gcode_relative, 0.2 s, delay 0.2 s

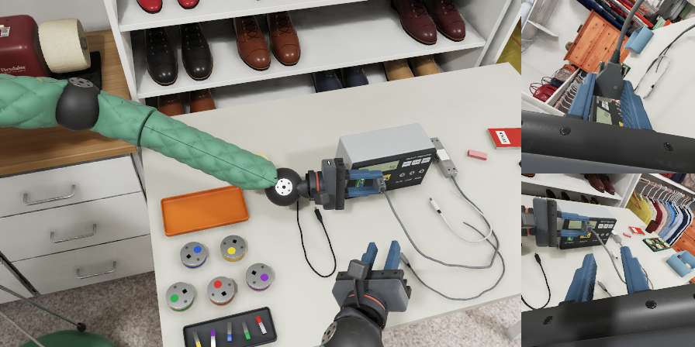R 576 -646 255, 96 16 -21, 25 -78 57, 31. L 787 -556 156, 58 -81 7, -25 -27 -93, 31. Camera 139 -671 946, 52 34 -79, 56 -83 1

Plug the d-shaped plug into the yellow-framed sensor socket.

T1 G91 G1 X19.8 Y8.9 Z-13.9 A-13.8 B-1.4 C2.4 S31.0
T2 G91 G1 X-0.9 Y-1.2 Z-1.3 A-1.5 B8.0 C-3.2 S0.0
